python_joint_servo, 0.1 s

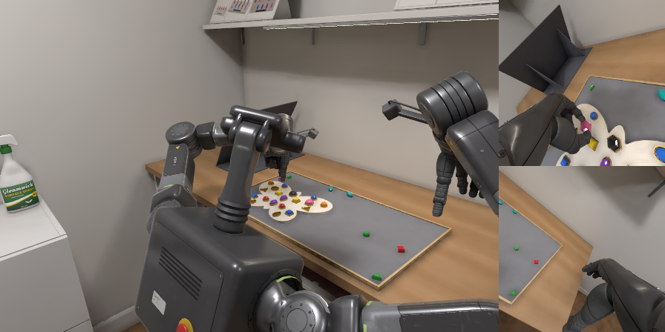R joints 151 60 -68 110 -80 112 -128, 435 -275 245, 0 0 -100, 100 0 0, 96, tips 15 -12 123, 21 106 124, 4 106 125, -13 107 122, -28 104 102. L joints 146 51 -107 104 77 -104 102, 576 320 73, 0 -1 -100, -55 -83 1, 9, tips 15 -30 124, 16 -63 125, 7 -44 65, -10 -42 58, -22 -41 52. Torso joints 70. Base. Camera -215 -515 561, 58 73 -36, 77 -63 -6
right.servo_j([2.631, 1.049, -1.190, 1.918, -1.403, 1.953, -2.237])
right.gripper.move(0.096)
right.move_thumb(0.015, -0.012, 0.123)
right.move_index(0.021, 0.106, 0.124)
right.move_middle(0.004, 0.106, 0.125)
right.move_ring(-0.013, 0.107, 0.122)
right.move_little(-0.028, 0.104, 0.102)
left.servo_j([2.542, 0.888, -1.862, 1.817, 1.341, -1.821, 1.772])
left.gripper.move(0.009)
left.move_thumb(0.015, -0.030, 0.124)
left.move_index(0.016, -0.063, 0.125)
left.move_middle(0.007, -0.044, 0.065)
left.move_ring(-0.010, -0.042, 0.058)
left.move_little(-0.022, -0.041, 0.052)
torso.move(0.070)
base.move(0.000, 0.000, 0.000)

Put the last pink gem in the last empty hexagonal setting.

right.servo_j([2.631, 1.049, -1.190, 1.917, -1.403, 1.953, -2.238])
left.servo_j([2.519, 0.947, -1.885, 1.833, 1.296, -1.822, 1.790])
left.gripper.move(0.000)
left.move_thumb(0.016, -0.037, 0.122)
left.move_index(0.016, -0.057, 0.123)
left.move_ring(-0.010, -0.041, 0.058)
